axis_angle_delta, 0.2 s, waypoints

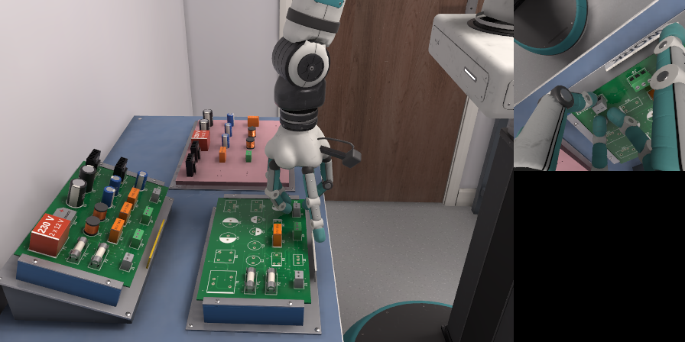R 427 163 51, 0 1 -100, 100 3 0, 21, tips 0 -18 146, 100 -32 140, 11 15 146, -10 15 146, -96 -31 141. Base. Camera 455 846 516, 5 -86 -51, -100 -5 -1

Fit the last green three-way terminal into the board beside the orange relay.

position: 0.7 -1.7 1.9; gripper: 2.1; thumb: 0.0 0.0 0.0; index: 1.1 -0.4 -0.9; middle: 0.0 0.0 0.1; ring: 0.0 0.0 0.0; little: -1.6 -0.5 -1.1
base: 0.0 0.0 0.0
